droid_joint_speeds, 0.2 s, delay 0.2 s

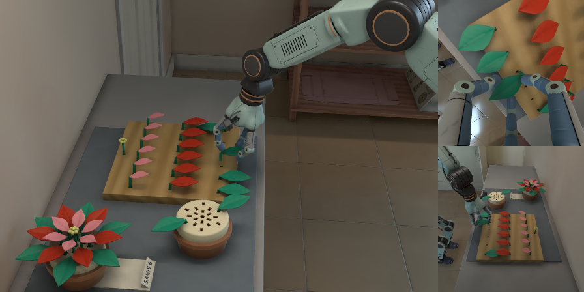R joints 30 42 80 17 40 16, 548 -295 96, 23 0 -97, 52 -85 12, 42, tips 0 -29 147, 25 14 147, -24 15 147. Torso joints 254. Base. Camera 514 913 976, 5 -81 -59, -100 -7 2

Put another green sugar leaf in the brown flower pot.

[-0.48, -0.43, 0.48, -0.37, -0.16, 1.23, 0.74, 0.000, 0.000, 0.000, 0.000, 0.000, 0.000, 0.000, 0.000, 0.000, 0.000, 0.000, 0.000, 0.00]
